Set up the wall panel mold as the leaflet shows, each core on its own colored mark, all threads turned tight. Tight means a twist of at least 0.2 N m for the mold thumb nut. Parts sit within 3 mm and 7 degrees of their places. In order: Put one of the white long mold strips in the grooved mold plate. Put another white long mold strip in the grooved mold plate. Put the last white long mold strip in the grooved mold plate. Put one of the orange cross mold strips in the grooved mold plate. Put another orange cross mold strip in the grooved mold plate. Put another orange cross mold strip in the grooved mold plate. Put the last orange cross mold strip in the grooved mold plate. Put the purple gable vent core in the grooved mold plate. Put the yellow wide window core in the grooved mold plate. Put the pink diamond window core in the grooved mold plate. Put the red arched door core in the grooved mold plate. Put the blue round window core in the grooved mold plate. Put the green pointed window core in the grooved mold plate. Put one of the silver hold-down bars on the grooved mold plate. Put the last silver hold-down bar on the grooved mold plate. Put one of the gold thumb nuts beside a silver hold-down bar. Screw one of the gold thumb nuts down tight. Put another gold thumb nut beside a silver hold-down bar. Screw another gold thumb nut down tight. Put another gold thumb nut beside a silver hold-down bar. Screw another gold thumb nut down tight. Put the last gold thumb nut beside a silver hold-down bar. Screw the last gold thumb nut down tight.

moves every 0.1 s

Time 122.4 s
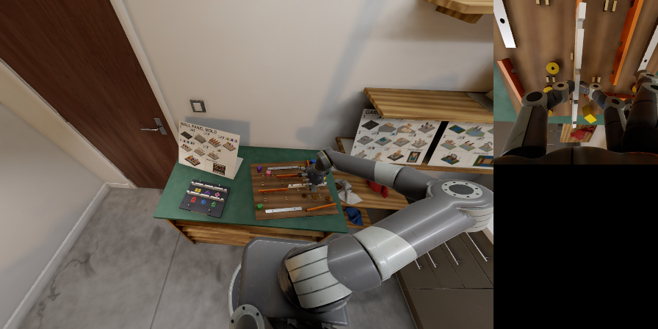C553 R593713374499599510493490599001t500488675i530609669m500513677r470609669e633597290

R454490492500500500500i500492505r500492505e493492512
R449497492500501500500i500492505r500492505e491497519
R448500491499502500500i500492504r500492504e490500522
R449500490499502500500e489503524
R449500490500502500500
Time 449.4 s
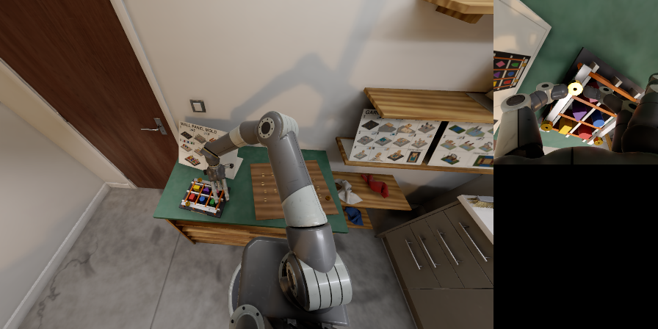C553 R462718377501600494526494404022t500476657i530625657m500522660r470625657e527585344

R501503499500499500500t500498501m500499501
Rt500501499i500498502m500496498r500498502
R501503499500502500500i500495504r500496504
Rt500503499i500495504m500496498r500495505
Ri500496504m500496499r500494505
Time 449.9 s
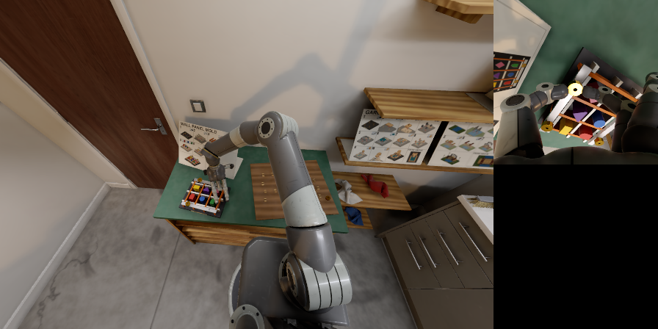C553 R462719377501600495525495403022t500476657i530621660m500521659r470622659e527585345

Ri500497503r500498502
Ri500497503
Ri500503497r500503497
Ri500505496r500505495
Rr500506495
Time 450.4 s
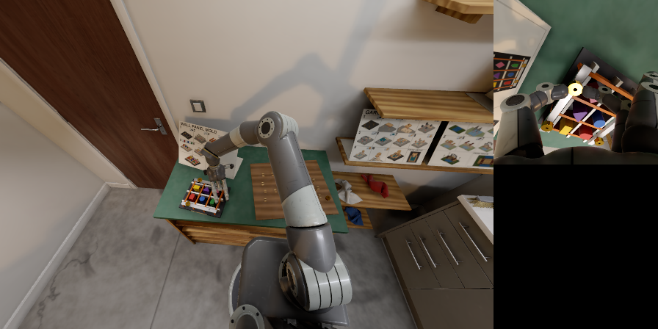C553 R462719377501600495525495403021t500476657i530619662m500521659r470621660e527585345

Rr500505495
Ri500505496
Ri500505496
Ri500505496
hold
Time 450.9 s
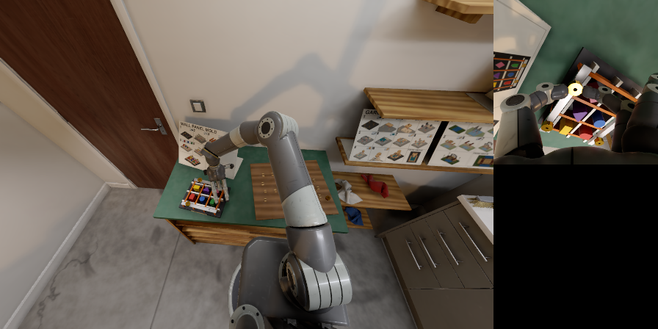C553 R462719377501600495525495403021t500476657i530625656m500521659r470626655e527585345

hold
hold
R501501499499521500500
R500501499499542500500
R500502500500549499500
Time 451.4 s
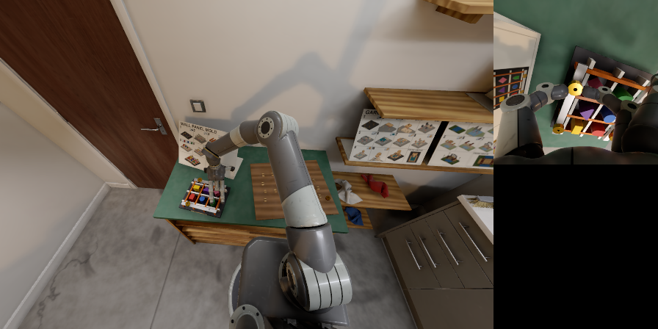C553 R462719377499600494495494400021t500476657i530627655m500521659r470626655e526584344

R500502499500550500500
R500501499500550500500
R500502500500549500500
R500502500500549500500
R500501500500549500500
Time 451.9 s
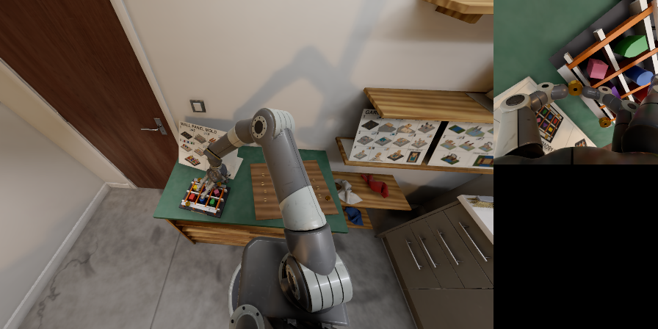C553 R461719377495600497416494446021t500476657i530627655m500521659r470626655e521578340

R500501500500550500500
R500502500500551500500
R500502500500551500500
R500501500500551500500
R500501500500552500500
